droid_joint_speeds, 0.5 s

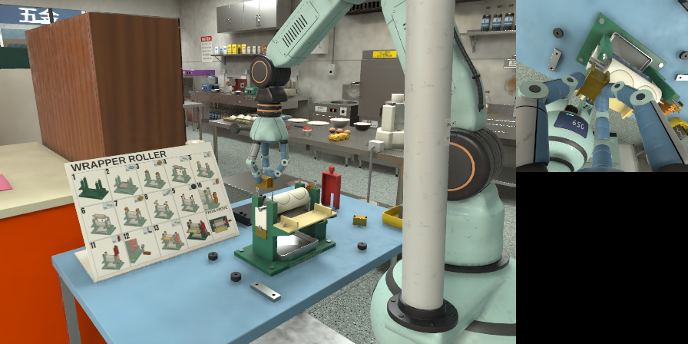R joints -8 12 115 1 47 94, 411 62 230, 0 2 -100, 6 -100 -2, 14, tips 0 -31 147, 4 4 145, -7 4 144. Torso joints 310. Base. Camera -285 672 501, 74 -61 -27, -64 -77 0

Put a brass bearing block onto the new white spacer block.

[0.02, 0.09, 0.05, 0.04, -0.13, -0.03, 1.00, 0.000, 0.000, 0.000, 0.000, 0.000, 0.000, 0.000, 0.000, 0.000, 0.000, 0.000, 0.000, 0.000]
